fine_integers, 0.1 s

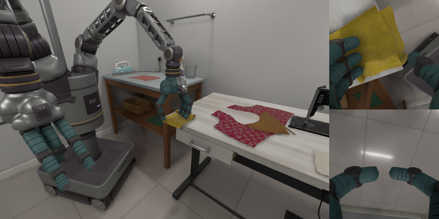R 477 -567 181, 0 -1 -100, 96 -28 0, 20, tips 0 -26 208, 37 164 206, 0 23 211, -37 164 206. L 772 -43 133, 1 1 -100, -79 -61 -1, 102, tips 0 67 232, 37 -63 235, 0 -63 235, -37 -63 235. Camera 943 -834 514, -25 88 -39, 96 27 -2
47700,-56730,18131,25040,18849,-35,2043,0,-2584,20818,3685,16393,20611,0,2290,21085,-3685,16425,20633,77187,-4326,13315,-28096,13831,-94,10207,0,6701,23179,3685,-6340,23481,0,-6336,23490,-3685,-6293,23487

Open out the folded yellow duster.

47731,-56699,18129,25040,18851,-43,2082,0,-2565,20825,3685,16483,20610,0,2320,21102,-3685,16452,20589,77120,-4338,13238,-28167,13869,-27,9909,0,6476,23179,3685,-6104,23513,0,-6089,23512,-3685,-6041,23485
